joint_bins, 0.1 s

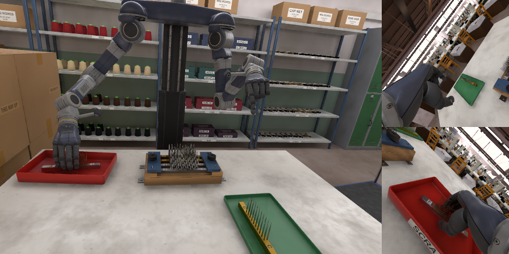R joints -85 -41 80 78 75 -32 -43, 482 -367 23, 20 6 -98, 94 27 21, 33, tips 15 24 123, 21 72 125, 4 71 125, -13 72 122, -28 73 109. L joints 42 15 -31 115 31 -66 -33, 532 222 261, 50 2 -87, -79 42 -45, 29, tips 15 -16 124, 15 -78 125, 6 -44 74, -10 -40 66, -21 -39 59. Torso joints 710. Base. Camera 1179 -99 417, -93 17 -33, 15 99 8

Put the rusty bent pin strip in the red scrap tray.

128 128 128 128 128 128 128 115 129 127 128 128 128 128 128 128 128 128 128 128 128 128 128 128 128 128 128 128 128 128 78 128 128 128 128 128 128 128 128 128 128 128 128 128 128 128 128 128 128 128
